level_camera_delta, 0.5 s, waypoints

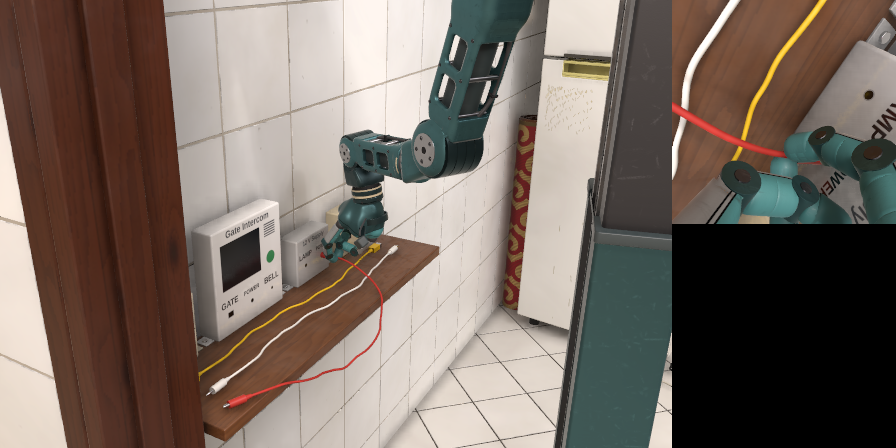R 0 568 1269, -42 87 25, -75 -49 45, 15, tips 0 29 107, 8 5 147, -8 5 147. Base. Camera 611, 0 36 93, 100 1 0

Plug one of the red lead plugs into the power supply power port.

R485498510501500501503t500500500i482489487m518489487 B500500500
